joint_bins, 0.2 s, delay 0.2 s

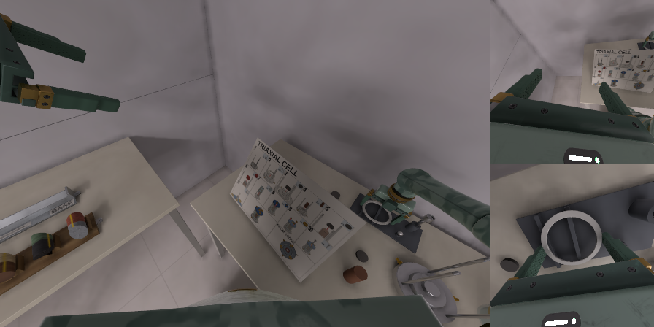R joints 34 59 -49 56 95 -78 -117, 397 -566 877, -1 -1 -100, -76 -65 1, 107. L joints 79 71 -32 133 -117 93 -25, 396 230 1412, 69 -45 -57, -71 -59 -40, 110. Torso joints 474. Base. Camera 108 -4 1511, 68 -3 -73, -4 -100 0

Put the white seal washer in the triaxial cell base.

128 131 128 133 130 125 131 225 128 128 128 128 128 128 128 255 128 128 128 128
